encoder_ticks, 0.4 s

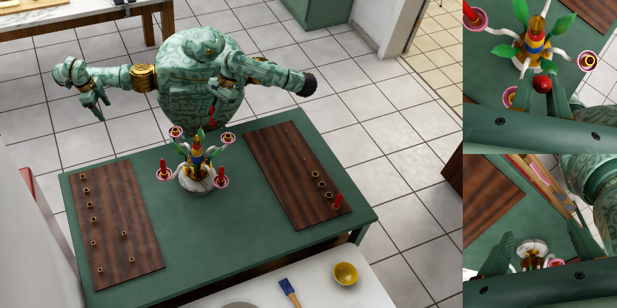R joints 119 100 -55 123 -110 151 82, 299 -392 241, 8 33 -94, -97 25 0, 70. L joints 133 27 -67 114 -106 106 10, 419 11 306, 31 -39 -87, -80 -61 -1, 18. Torso joints 178. Base. Camera 1566 -136 1509, -61 12 -78, 14 99 4
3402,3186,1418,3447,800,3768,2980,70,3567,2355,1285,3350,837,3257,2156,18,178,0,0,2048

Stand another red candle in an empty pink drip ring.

3402,3187,1418,3447,801,3767,2980,70,3556,2188,1289,3327,819,3195,2227,10,178,0,0,2048
